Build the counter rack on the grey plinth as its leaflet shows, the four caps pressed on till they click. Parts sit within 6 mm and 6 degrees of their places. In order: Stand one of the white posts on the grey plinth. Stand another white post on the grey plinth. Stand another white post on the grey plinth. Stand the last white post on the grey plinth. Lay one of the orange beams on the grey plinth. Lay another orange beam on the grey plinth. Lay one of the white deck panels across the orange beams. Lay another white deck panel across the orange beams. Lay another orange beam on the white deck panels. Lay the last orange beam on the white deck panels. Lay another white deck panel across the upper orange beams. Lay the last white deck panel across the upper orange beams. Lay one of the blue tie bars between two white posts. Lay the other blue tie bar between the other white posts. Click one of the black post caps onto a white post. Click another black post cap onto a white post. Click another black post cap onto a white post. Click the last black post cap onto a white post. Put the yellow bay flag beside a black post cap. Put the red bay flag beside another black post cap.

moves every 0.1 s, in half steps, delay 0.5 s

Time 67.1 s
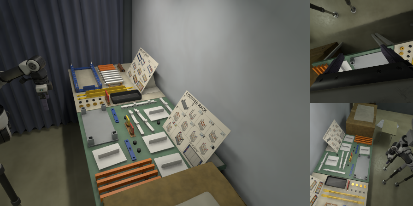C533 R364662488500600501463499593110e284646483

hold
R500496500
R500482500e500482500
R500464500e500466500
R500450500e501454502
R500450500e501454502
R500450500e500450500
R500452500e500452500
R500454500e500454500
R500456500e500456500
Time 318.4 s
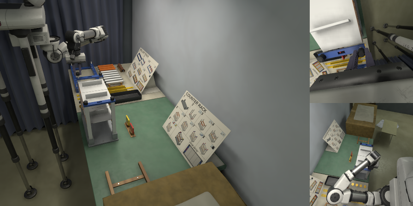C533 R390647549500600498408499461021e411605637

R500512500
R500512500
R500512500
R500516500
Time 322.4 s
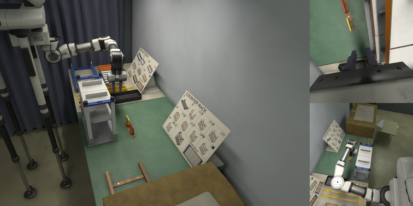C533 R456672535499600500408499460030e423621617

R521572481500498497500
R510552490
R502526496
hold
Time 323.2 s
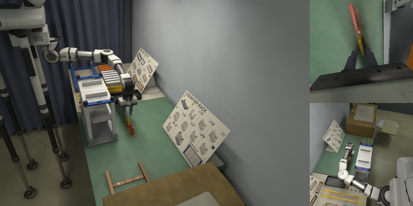C533 R471703523500600500409500459030e427636601

R499524498499504498500
R497548500
R498554501499504498500
R500540500
R500522500
hold
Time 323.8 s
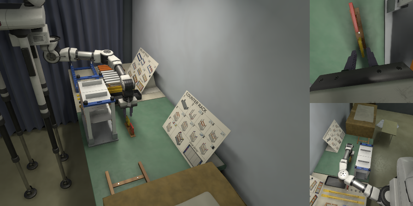C533 R471704523500600500409500459030e427636601

hold
R500500500500500500470
hold
hold
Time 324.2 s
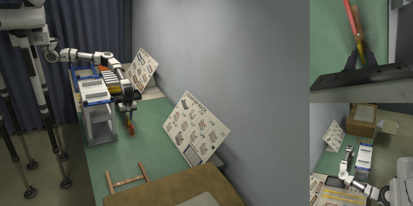C533 R471714523501600500408501461030e426641601

hold
hold
hold
hold
hold
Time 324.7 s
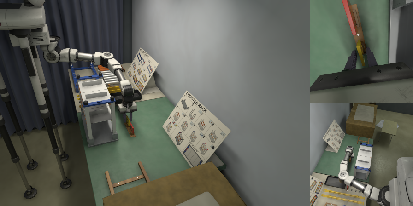C533 R471714523501600500408501461014e426641601

R500464500500502500500e501490504
R499426498500506500500
R495398493500518500500
R492394489500530500500
R490394485500538500500
R490398485500540500500
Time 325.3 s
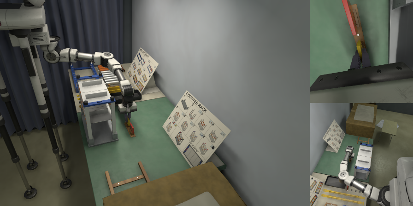C533 R471714523501600500408501461007e426641601

R490398485501542502500
R490398485501542502500
R490398485500542500500
R488400486498540501500
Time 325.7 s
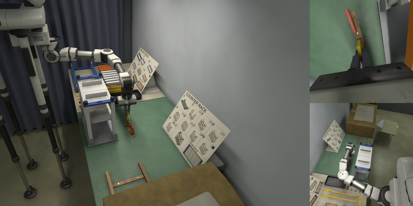C533 R470697522502600499404501472007e427633602

R488398486498540501500
R490398485501540502500
R487400482502542499500
R485406479500540500500
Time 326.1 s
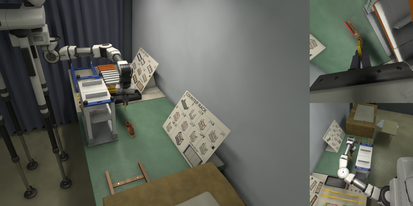C533 R468676519501600499400501500007e426623600

R480418475500540500500
R474430467500540500500
R465446456500542500500
R455460446500542500500
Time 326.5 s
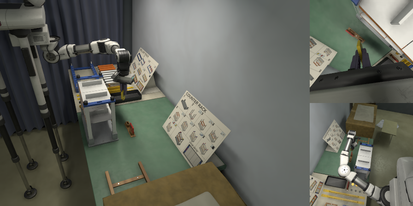C533 R465656516500600499404501528007e425613597

R447478435500540500500
R442490428500540500500
R437498424500540500500
R437502424498540501500
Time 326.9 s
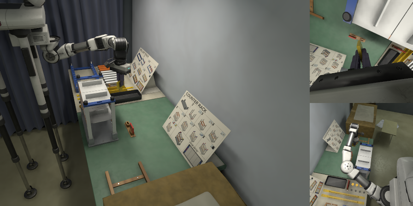C533 R461639511500600499416501554007e423605590

R441512429498538501500
R449524438498534501500
R467534460500522500500
R485536481
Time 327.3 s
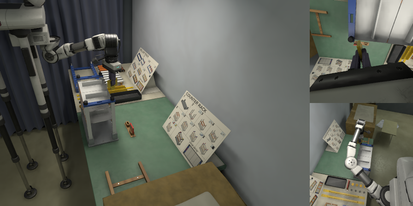C533 R450633497500600499438501578007e421603577

R496524498
R500510500
R500500500
hold
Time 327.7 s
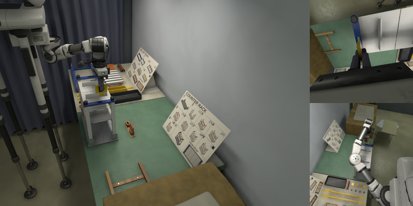C533 R438636484499600499459501591007e420605568

hold
hold
R500502500
R500508500
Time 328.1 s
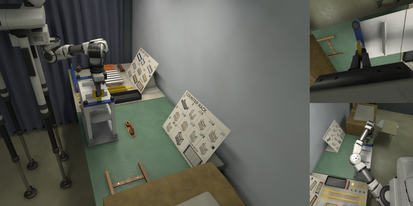C533 R437640482499600499460501592007e420606568

R501512502
R501512502
R500512500
R500512500
R500512500
R500512500
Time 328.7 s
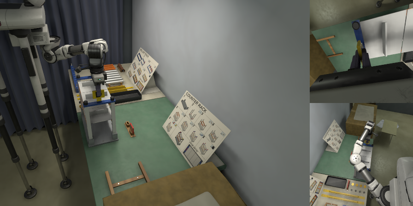C533 R437641482499600499460501592007e420607568

R500512500
R500512500
R500512500
R500512500
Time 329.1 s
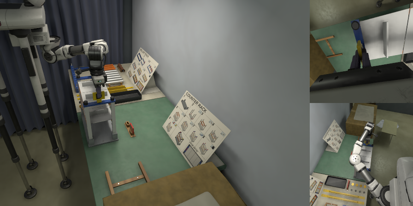C533 R438644483499600499460501592007e421608569

R500512500
R500510500
hold
hold
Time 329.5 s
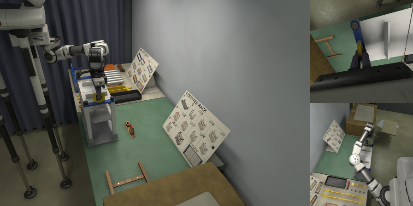C533 R438646483499600499460501592007e421609569

R500502500
R500502500498500501514
hold
hold
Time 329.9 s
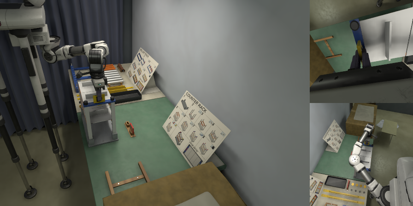C533 R438648483500600499460501592007e422610570

hold
R500500500
hold
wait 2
R500466500
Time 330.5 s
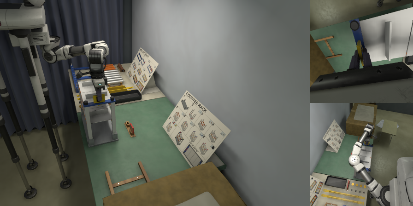C533 R438648483500600498460502592018e422610570

R507434503501498502500
R526426513500484503500
R551448528499470506509
R564466536499462506500
R566478535497462507500
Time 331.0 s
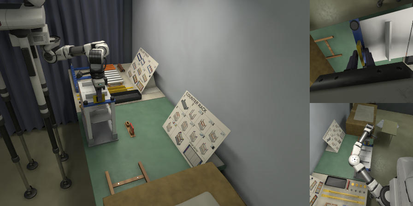C533 R438646483499600498460501592021e422609570

R559492532496462505500
R554506528496462505500
R546524524496462505500
R541540520495460503500
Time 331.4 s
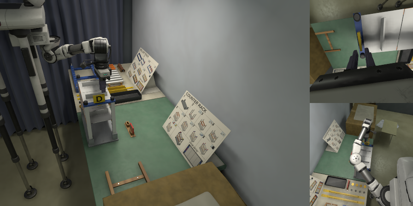C533 R446634487496600497446500584022e420604570

R533556516493460505500
R529566514493462505500
R524572510492462503500e518548536
R522574511492462503500
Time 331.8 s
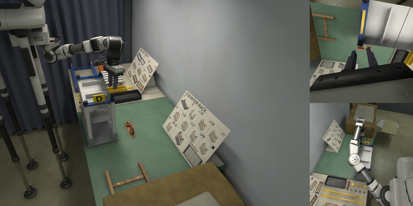C533 R457635493493600493426500567030e421605573

R522576511492462503500
R524576510492462503500
R524576510491462501500
R524576510491462501500
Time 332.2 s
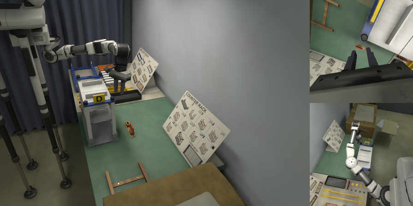C533 R463647496493599487410500544030e424612580

R525576512491462501500
R525576512491462501500
R524576510492462499500
R525574512492460499500
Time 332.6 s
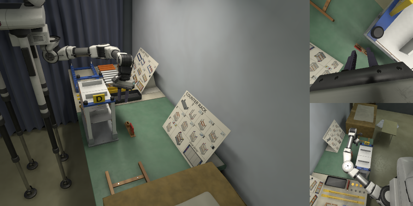C533 R467661497495598481403500522030e426619585

R525574512492462499500
R525576512492462499500
R521578510493466497500
R519578509493472497500
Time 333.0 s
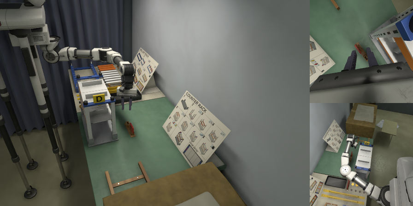C533 R472676500501597474400500496030e427628592

R512564506496482498500
R507546503
R503524500
hold
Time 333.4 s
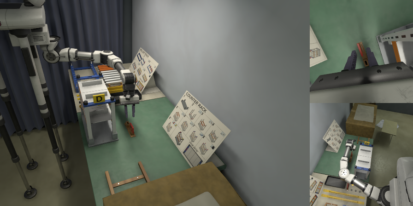C533 R477691502509595470405500470030e427636597

hold
hold
hold
R500524500499498498500
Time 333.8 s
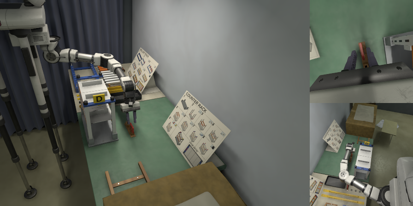C533 R480703503513594469409500460030e426643599

R500546500498498497500
R498554501
R500540500
R500522500
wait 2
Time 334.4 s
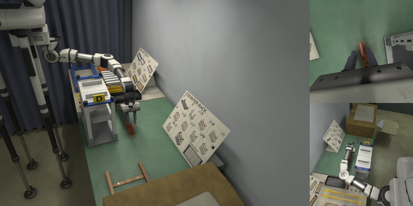C533 R480704503514594469409500459030e426643599

R500500500500500500470
hold
hold
hold
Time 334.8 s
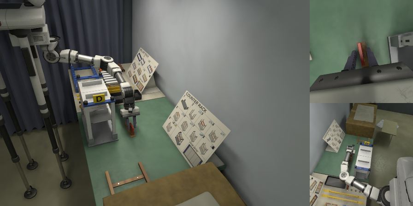C533 R480713503515594469409501459030e426647599

hold
hold
hold
hold
R498464504500502500500
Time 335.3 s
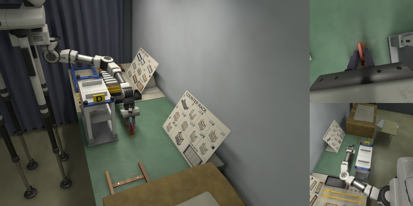C533 R480713503515594469409501459012e426648599

R494426509500508500500
R483398524500520500500
R468398537500532500500
R463398548501538502500
R459398550500542503500
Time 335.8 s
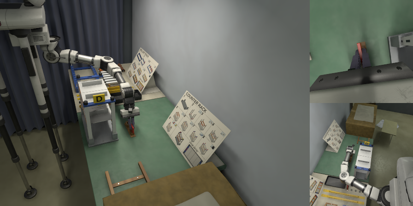C533 R480713503515594469409501459007e426648599

R458398551500542503500e489470551
R458398551500542500500
R458398551501542502500
R458400551501544502500
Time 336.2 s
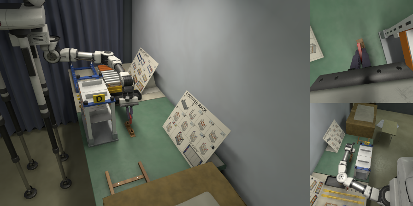C533 R475694509511594467404502473007e426640606

R458398551500544503500
R457398554500544500500
R457400554500542500500
R453404552501542502500
